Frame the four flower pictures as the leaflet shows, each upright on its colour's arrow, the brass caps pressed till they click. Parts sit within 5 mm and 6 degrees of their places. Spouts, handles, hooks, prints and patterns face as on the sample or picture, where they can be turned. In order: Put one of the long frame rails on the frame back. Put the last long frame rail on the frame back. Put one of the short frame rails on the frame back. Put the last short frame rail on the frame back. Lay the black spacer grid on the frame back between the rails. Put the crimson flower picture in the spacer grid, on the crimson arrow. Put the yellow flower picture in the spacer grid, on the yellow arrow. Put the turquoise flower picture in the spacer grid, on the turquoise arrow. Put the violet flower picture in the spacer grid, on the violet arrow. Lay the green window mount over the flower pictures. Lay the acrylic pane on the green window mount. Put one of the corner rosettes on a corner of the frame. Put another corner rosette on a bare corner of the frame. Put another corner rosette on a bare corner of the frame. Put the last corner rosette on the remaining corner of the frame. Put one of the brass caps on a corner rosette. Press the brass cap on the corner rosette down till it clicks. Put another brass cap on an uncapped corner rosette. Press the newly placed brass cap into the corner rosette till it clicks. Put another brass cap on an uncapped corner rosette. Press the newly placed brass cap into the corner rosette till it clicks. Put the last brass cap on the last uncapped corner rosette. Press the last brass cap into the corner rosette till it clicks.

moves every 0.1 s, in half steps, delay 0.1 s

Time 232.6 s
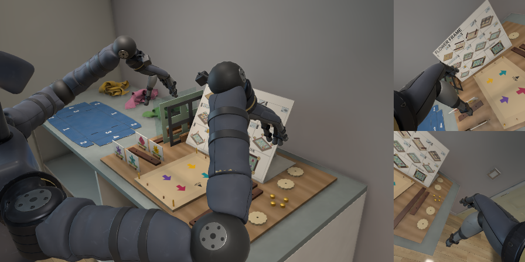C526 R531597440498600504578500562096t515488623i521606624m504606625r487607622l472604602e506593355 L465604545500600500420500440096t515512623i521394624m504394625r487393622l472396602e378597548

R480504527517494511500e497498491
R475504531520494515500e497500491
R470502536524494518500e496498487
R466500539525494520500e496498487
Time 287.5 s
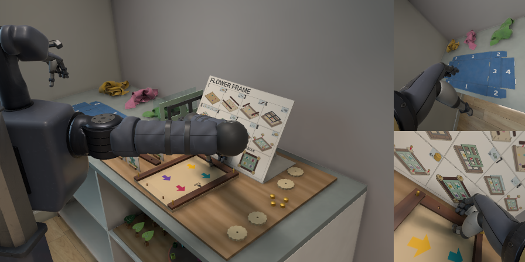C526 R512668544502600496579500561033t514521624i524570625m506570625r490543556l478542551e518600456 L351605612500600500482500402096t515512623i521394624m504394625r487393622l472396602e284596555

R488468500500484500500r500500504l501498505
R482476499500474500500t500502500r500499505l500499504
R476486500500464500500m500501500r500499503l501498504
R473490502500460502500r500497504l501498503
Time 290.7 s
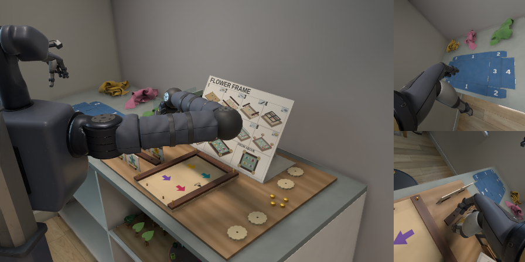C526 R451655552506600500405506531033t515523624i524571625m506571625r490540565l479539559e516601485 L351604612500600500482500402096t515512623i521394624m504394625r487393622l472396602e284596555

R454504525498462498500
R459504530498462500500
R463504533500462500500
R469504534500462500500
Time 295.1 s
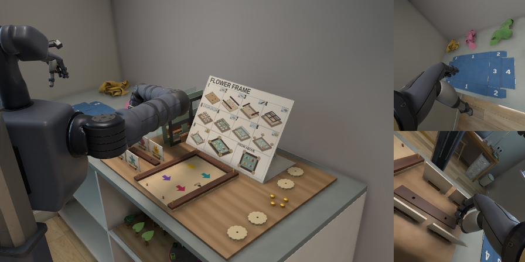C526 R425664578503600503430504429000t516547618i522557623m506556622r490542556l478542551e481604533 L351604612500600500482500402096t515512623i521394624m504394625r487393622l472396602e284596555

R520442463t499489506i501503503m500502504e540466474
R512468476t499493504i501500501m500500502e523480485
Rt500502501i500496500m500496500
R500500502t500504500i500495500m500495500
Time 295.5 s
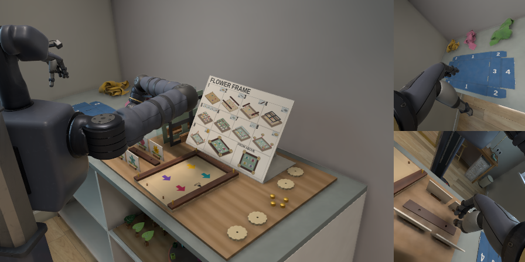C526 R428656573503600503430504429004t515538624i524558625m506556625r490540566l478539559e486599529 L351604612500600500482500402096t515512623i521394624m504394625r487393622l472396602e284596555

Rt500504500i500496500m500496500
R500500500t500503500i500495500m500496500
Rm500499500
Rt500498500i500500501m500503500
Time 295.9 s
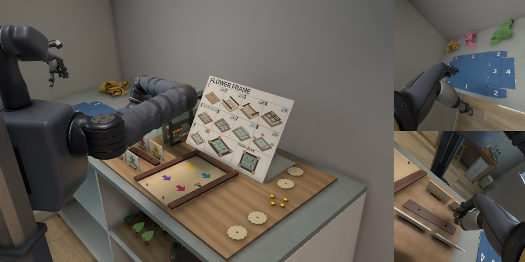C526 R428656573502600503430504429000t515542624i524553626m506552625r490540566l478539559e486599529 L351604612500600500482500402096t515512623i521394624m504394625r487393622l472396602e284596555

R502504500t500490501i501509501m500510501
R504510501502502498500t500483500i500515500m500516500
R506514501t500484500i499511499m500515500
R506516501503502496500i499510499
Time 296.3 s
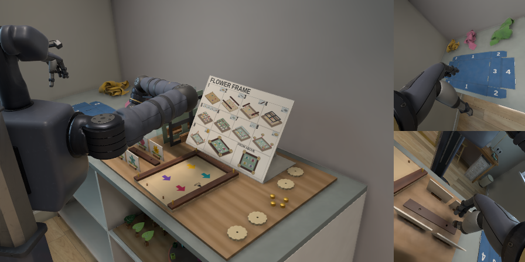C526 R428658574503600504429505430024t515527625i524565626m506567626r490540566l478539559e486600529 L351604612500600500482500402096t515512623i521394624m504394625r487393622l472396602e284596555

R504518501503502496500
R504518501505502497500
R506518501505502497500
R506520501
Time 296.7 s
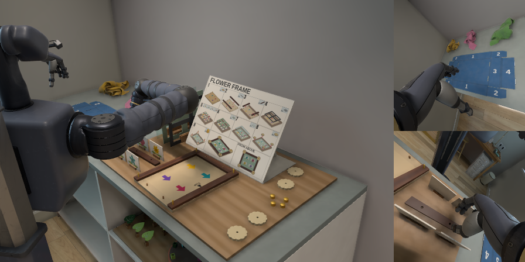C526 R429661574506600506428509431033t515523625i523571625m506571626r490540566l478539559e487601528 L351605612500600500482500402096t515512623i521394624m504394625r487393622l472396602e284596555

R504520499502502498500
R504520501
R502520500
R500520500500500498500
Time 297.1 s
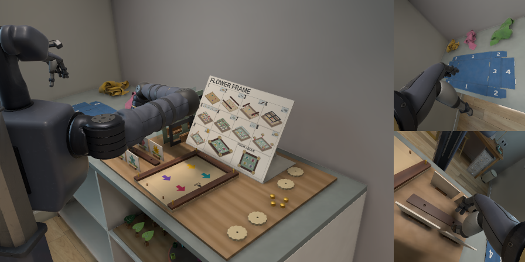C526 R430666574507600507428510432033t515523625i523571625m506571626r490540566l478539559e487603528 L351604612500600500482500402096t515512623i521394624m504394625r487393622l472396602e284596555

R500522500
R500522500
R500522500t500502500i500499500m500498500e500504498
R500518498500500502500i500498500e498506502
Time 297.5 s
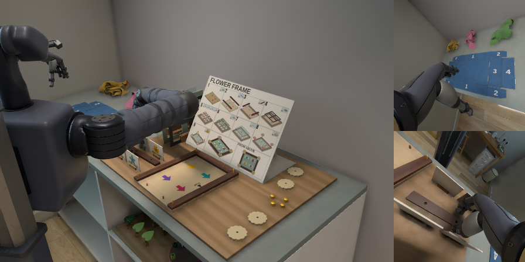C526 R430671574508599507428510432031t515524625i523570625m506570626r490540566l478539559e487605529 L351605612500600500482500402096t515512623i521394624m504394625r487393622l472396602e284596555

R498512498497500506500e498508502
R497506495493500507500
R495504495491500509500
R493504495491500509500
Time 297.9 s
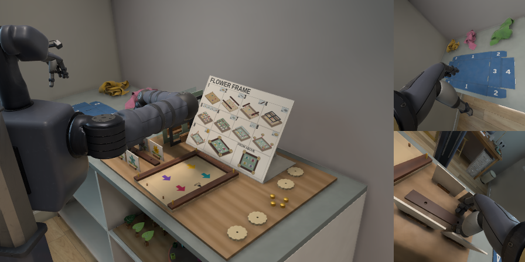C526 R430672573503600503427505431031t515522625i523569625m506569626r490540566l478539559e486607529 L351604612500600500482500402096t515512623i521394624m504394625r487393622l472396602e284596555

R495504495493500507500t500503499
Rt500505499
hold
Rt500504500
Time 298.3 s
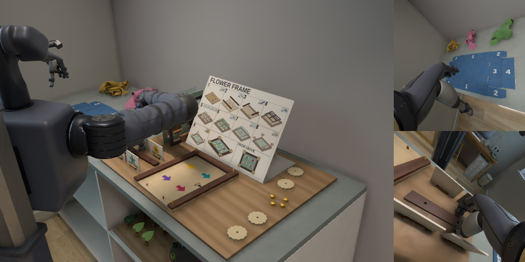C526 R429672573500600501427501431030t515524624i523569625m506569626r490540566l478539559e486608529 L351604612500600500482500402096t515512623i521394624m504394625r487393622l472396602e284596555

Rt500504500
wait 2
R500504500
R504504501
R506502503498498502500t500504500
R504506503
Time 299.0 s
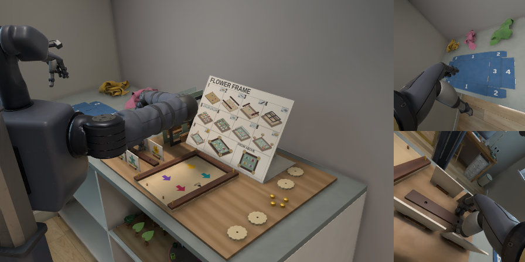C526 R430672573500600500427500431028t515526624i523569625m506569626r490540566l478539559e486608529 L351604612500600500482500402096t515512623i521394624m504394625r487393622l472396602e284596555

R502506502t500499500
R500506500
R500506500t500497500
Rt500501500i500499500m500498500
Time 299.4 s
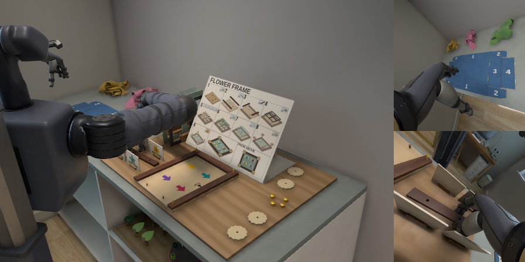C526 R430673574500600500428500431027t515527624i523569625m506569626r490540566l478539559e485609529 L351604612500600500482500402096t515512623i521394624m504394625r487393622l472396602e284596555

Rt500504500i500495500m500495500
Rm500494500
Rt500505500i500495500m500494500
Rt500502499i500499499m500498499
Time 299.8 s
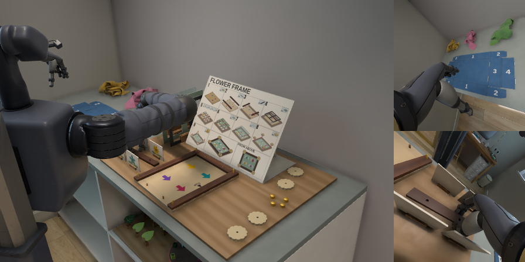C526 R430673574500600500428500431023t516527625i524565626m506566626r490540566l478539559e485608529 L351604612500600500482500402096t515512623i521394624m504394625r487393622l472396602e284596555

Rt500510497i500496498m500495497r500500499l501500499
Rt501518495i499493498m500492497r500500497l501500497
Rt501521494i499491498m500491497
Rr500500497l501500497
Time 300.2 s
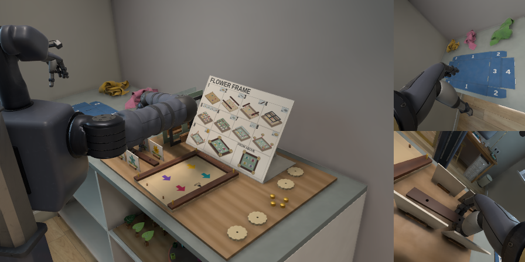C526 R430673574500600500428500431021t516528624i524564625m507565625r490540564l479539557e485608529 L351605612500600500482500402096t515512623i521394624m504394625r487393622l472396602e284596555

R500500498i499491497r500500497
R498496498r500500497l500500498
R498484498m499491496r500500497l500500498
R498468498
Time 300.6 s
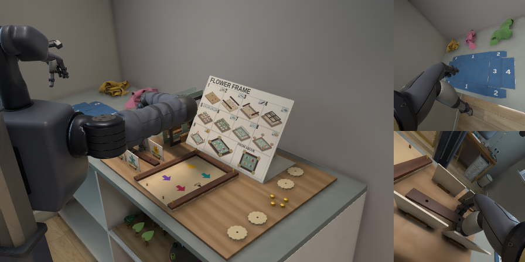C526 R430672574500600500428500431021t515529624i524564625m507565625r490540560l479539554e485608529 L351605612500600500482500402096t515512623i521394624m504394625r487393622l472396602e284596555

R502452490t502520494r500501497l500501498
R507442483e520468487
R516430472e532458477
R526422462r499501499l500501499e542460466
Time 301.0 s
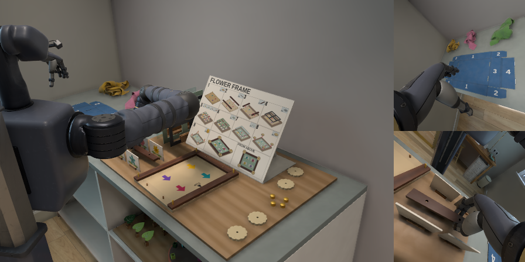C526 R431660570500600500428500431020t515529624i524564625m506565625r491541557l479540552e490602526 L351604612500600500482500402096t515512623i521394624m504394625r487393622l472396602e284596555

R531432444500502500500e550468453
R533450432e553476445
R535476416500502500500r500501499l500501499e559488432
R537496407498502500500e558498424
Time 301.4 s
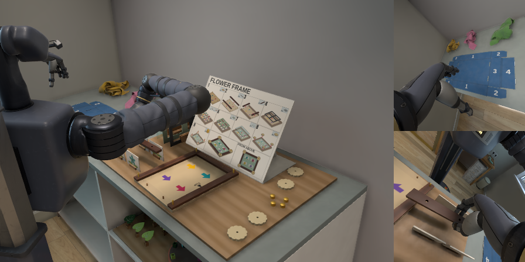C526 R437649559500600501427500432020t515529624i524564625m506565625r490542557l478541551e501597514 L351605612500600500482500402096t515512623i521394624m504394625r487393622l472396602e284596555

R538510401498502500500e558506416
R538514399498502500500e550508413
R538512399498504500500e547506406
R536514398e539508403
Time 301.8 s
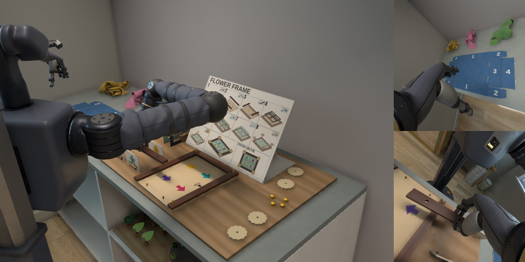C526 R445651537500600501426500433020t515529624i524564625m506565625r490542556l478542551e513598495 L351605612500600500482500402096t515512623i521394624m504394625r487393622l472396602e284596555

R536514400500502500500e534506398
R533516402500502500500e526506397
R520530420498504500500
R502550446498504500500t503521494r500501500
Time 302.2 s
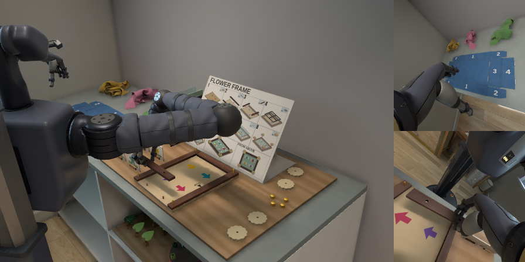C526 R453656515500600501424501435020t515529624i524564625m506565625r490542556l478542551e518599474 L351604612500600500482500402096t515512623i521394624m504394625r487393622l472396602e284596555

R492554470498504500500
R490544486
R493526495
hold
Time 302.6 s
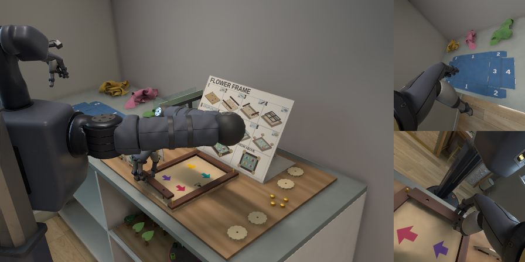C526 R451665510500600500423500436020t516529624i524565625m506565625r490543556l478542551e518601472 L351605612500600500482500402096t515512623i521394624m504394625r487393622l472396602e284596555

R500502500
hold
hold
R500500502
R500504502498500498500
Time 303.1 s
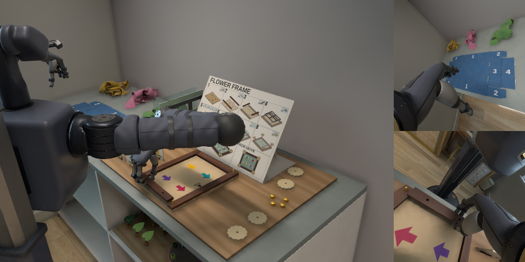C526 R451665511500600500423500436020t516529624i524565625m506565625r490543556l478542551e518602472 L351604612500600500482500402096t515512623i521394624m504394625r487393622l472396602e284596555

R498508502
R497514504499500496500
R497514504499500496500
R498512502
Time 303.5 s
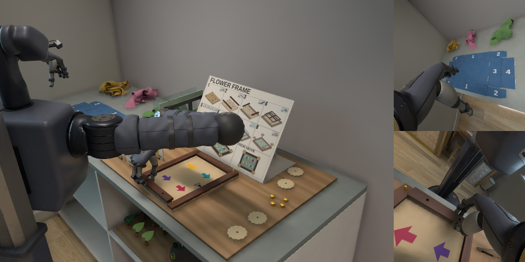C526 R451668511503600499423501436020t516529624i524565625m506565625r490543556l478542551e518602475 L351604612500600500482500402096t515512623i521394624m504394625r487393622l472396602e284596555

R500510500
hold
R500504500t501520493i498490497m500492497
hold
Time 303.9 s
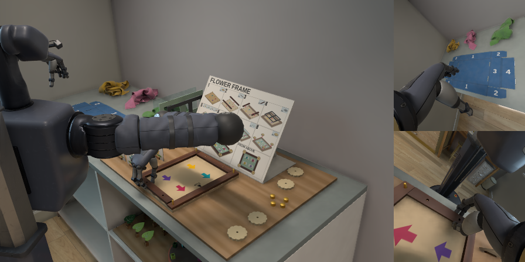C526 R451669511503600499423501436020t516529624i524565625m506565625r490543556l478542551e518603475 L351604612500600500482500402096t515512623i521394624m504394625r487393622l472396602e284596555

R500500500
hold
hold
R500504500
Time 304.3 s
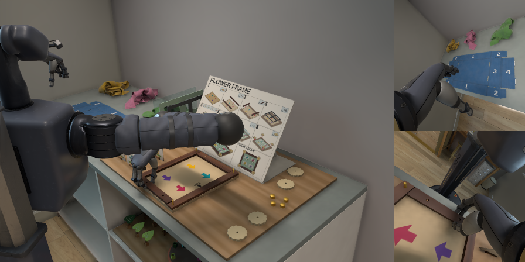C526 R451669511503600499423501436020t516529624i523565625m507565625r490543556l478542551e518603475 L351604612500600500482500402096t515512623i521394624m504394625r487393622l472396602e284596555

R500506500t501515495i499492498m499493498
Rt500505499i500497500m500498500
R500502500t500499500i500501500m500501500
Rt500498500i500502500m500502500
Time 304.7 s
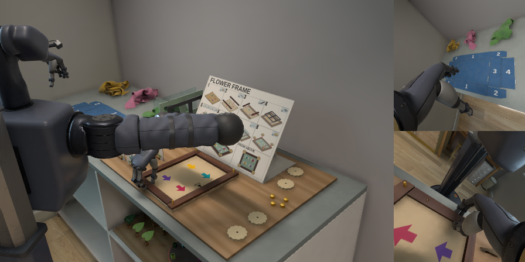C526 R451670511503600499423501436022t516528624i524565626m507565626r490543556l478542551e518603476 L351604612500600500482500402096t515512623i521394624m504394625r487393622l472396602e284596555

Rt500497500i500503500m500503500
Rt500496500i500504500m500504500
Rt500496500
Rt500496500i500501500
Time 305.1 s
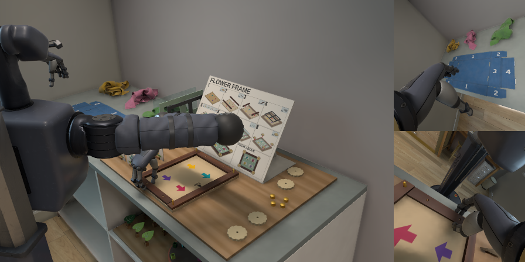C526 R451670511503600499423501436028t516526624i524569625m507570626r490543556l478542551e518603476 L351604612500600500482500402096t515512623i521394624m504394625r487393622l472396602e284596555

R500498500t500496500
R500488500
R502476500t499503501i500496500m500495500r500497510l501497509
R505458509500508500500t499504500i500495500m500494500
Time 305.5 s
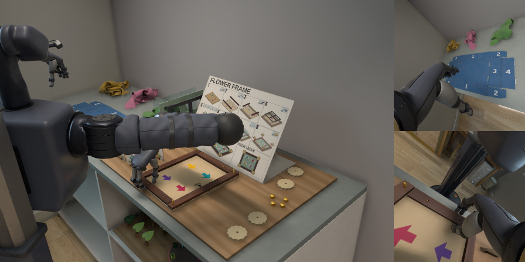C526 R451669511503600499423501436033t516522624i524570625m507570626r490543556l478542551e518602475 L351605612500600500482500402096t515512623i521394624m504394625r487393622l472396602e284596555

R511442520502516502500t499505500i500495500m500495500
R521432536502526502500t500502500i500499500m500499500
R527432549504534503500t500507499i500497499m500497499r500500499l500500499
R529438561504538503500t500503500i500499500m500499500r500500501l500500501
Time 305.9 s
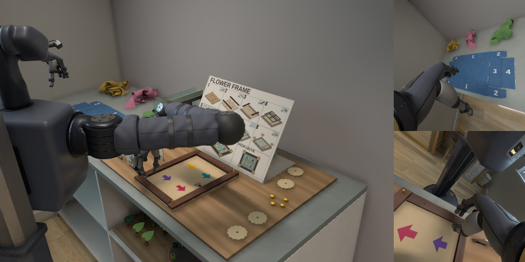C526 R454656517502600499415501448023t515527624i524565625m507565626r490540566l479539559e519600470 L351604612500600500482500402096t515512623i521394624m504394625r487393622l472396602e284596555

R530448569504538503500t500504499i500497500m500497499r500501500l501500500
R528458579504538503500t501509497i499495499m499495498r500501498l500501498e498486512 Le500500498
R529464585506538501500t500499500i500501500m500501500r500500501l500501500
R531466590506538501500r500499501l500500501
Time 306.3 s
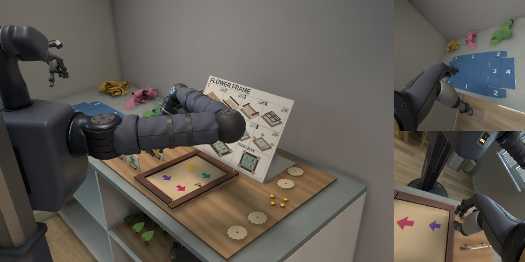C526 R461645535500600503403501477011t516535623i523561625m506561624r490541565l479540558e518597472 L351604612500600500482500402096t515512623i521394624m504394625r487393622l472396602e284596555

R531468588506538501500
R531470588506538501500
R529468587506538499500
R529468589506538499500e493486535
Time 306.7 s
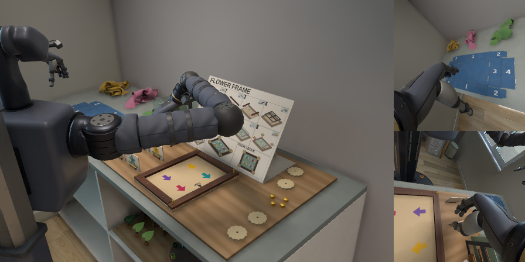C526 R467639551500600506400500502019t515530624i524564625m506564625r490540566l479539560e517596479 L351604612500600500482500402096t515512623i521394624m504394625r487393622l472396602e284596555

R529466589506538499500e490482537
R531468590507538497500e488480541
R529468587507538497500
R529468587506538499500
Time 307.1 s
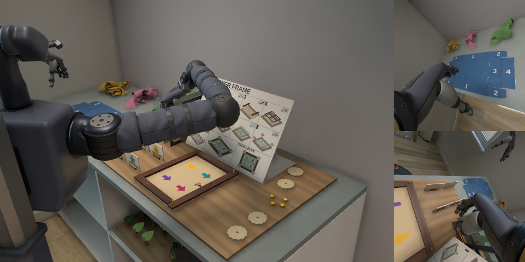C526 R473632571503600509405501530019t515530624i524564625m506564625r490540566l479539560e515592488 L351605612500600500482500402096t515512623i521394624m504394625r487393622l472396602e284596555

R529468587506538499500
R529468589505538497500
R529468589505538495500
R531476588505538495500e472474548
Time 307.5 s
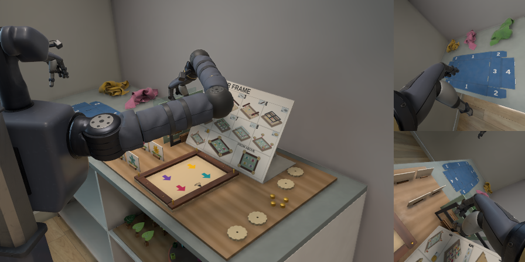C526 R480625590507599511417500555019t515530624i524564625m506564625r490540566l479539560e510589499 L351604612500600500482500402096t515512623i521394624m504394625r487393622l472396602e284596555

R532486582507536495500
R528498565505530497500
R523506546503522496500
R512506524502512498500
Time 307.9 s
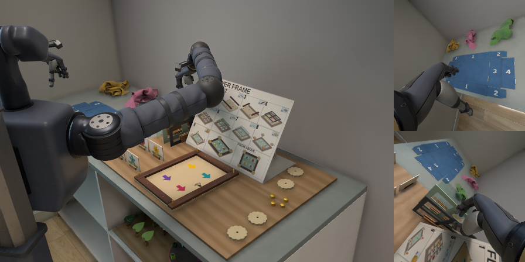C526 R486623605512599511432500574019t515530624i524564625m506564625r490540566l479539560e505586507 L351605612500600500482500402096t515512623i521394624m504394625r487393622l472396602e284596555

R503502509
hold
hold
R500512498500500498500
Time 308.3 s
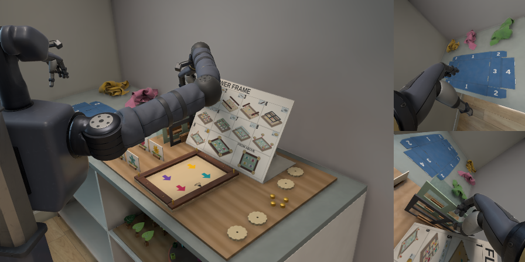C526 R487623607513599511435500576019t515530624i524564625m507564625r490540566l479539560e505586508 L351604612500600500482500402096t515512623i521394624m504394625r487393622l472396602e284596555

R500524498
R500528498
R500524498
R500520498
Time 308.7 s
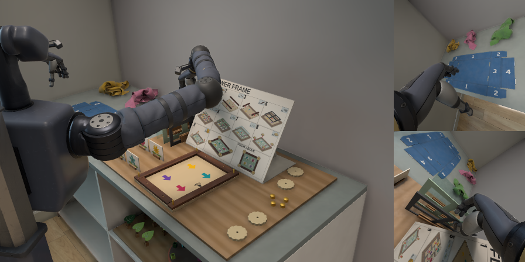C526 R488628607514598511435500576019t515530624i524564625m507564625r490540566l479539560e505588507 L351604612500600500482500402096t515512623i521394624m504394625r487393622l472396602e284596555

R500516500
R500512500
R500508500
hold
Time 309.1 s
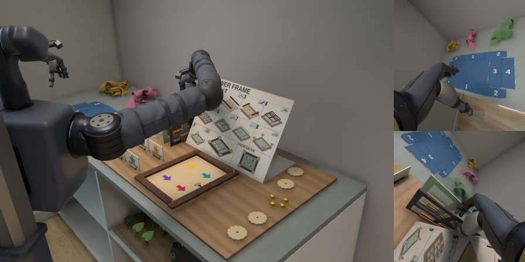C526 R488631607514598511435500576019t515530624i524564625m506564625r490540566l479539560e506590507 L351604612500600500482500402096t515512623i521394624m504394625r487393622l472396602e284596555

hold
Rt500503500i500496500m500496500
Rt500504500i500495500m500495500
Rt500504500i500495500m500495500
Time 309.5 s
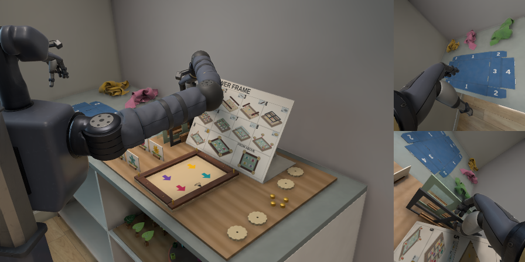C526 R488631607514598511435500576012t515533624i524560625m507560625r490540566l479539560e506590507 L351604612500600500482500402096t515512623i521394624m504394625r487393622l472396602e284596555

Rt500503500i500495500m500495500
Rt500503500i500495500m500495500
Rt500503500i500495500m500495500
Rt500503500i500494500m500495500
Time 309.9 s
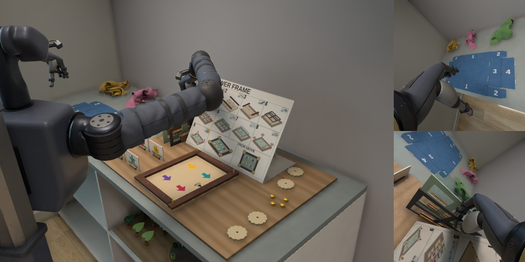C526 R488631607514598511435500576004t515536624i524555626m507555625r490540566l479539560e506590507 L351604612500600500482500402096t515512623i521394624m504394625r487393622l472396602e284596555

Rt500504500m500496500
Rt500502499i499498499m500499499
Rt501511496i498495497m499496497r500501498l500500498
Rt502519493i498492496m499492495r500500497
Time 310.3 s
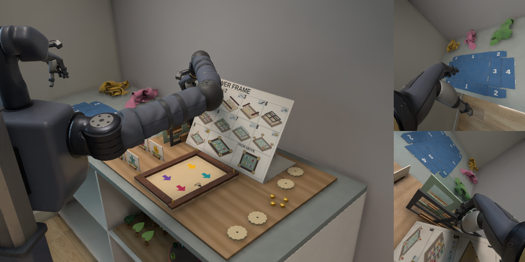C526 R488631607514598511435500576000t515537624i523552625m506552625r490540566l479539559e506590507 L351604612500600500482500402096t515512623i521394624m504394625r487393622l472396602e284596555

Rt502520492i498491496m499491495r500500497l501500497
Ri498490496r500500497
Rm499491495r500500497l501501498
Rr500500497l500500498
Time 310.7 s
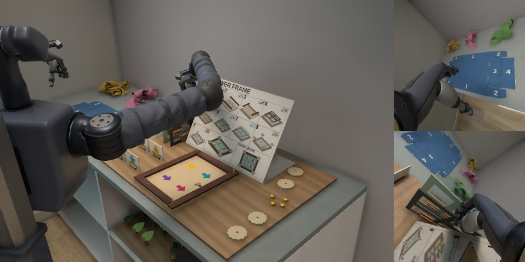C526 R488631607514598511435500576000t515538624i524552625m506552625r490540561l479540556e506590507 L351604612500600500482500402096t515512623i521394624m504394625r487393622l472396602e284596555

Rr500500497l500500498
R500498500
R500490500r500501497l500501498
R498480500
